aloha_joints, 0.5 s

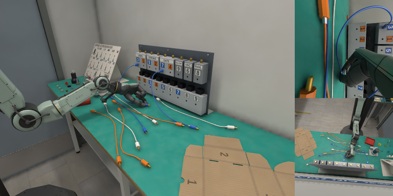R joints -22 11 97 -16 -47 -42, 711 177 766, 64 -42 -64, 61 79 9, 1, tips 18 41 148, 22 69 150, 8 53 86, -14 48 76. Torso joints 528. Base. Camera 547 -690 1194, 19 89 -41, 97 -23 -5
[-0.382, 0.191, 1.687, -0.276, -0.815, -0.738, 0.01, 0.018, 0.041, 0.148, 0.022, 0.069, 0.150, 0.008, 0.053, 0.086, -0.014, 0.048, 0.076, 0.528, 0.000, 0.000, 0.000]

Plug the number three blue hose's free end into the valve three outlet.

[-0.317, 0.204, 1.822, 0.031, -0.945, -1.087, 0.00, 0.021, 0.048, 0.146, 0.022, 0.063, 0.148, 0.008, 0.053, 0.079, -0.014, 0.049, 0.070, 0.528, 0.000, 0.000, 0.000]
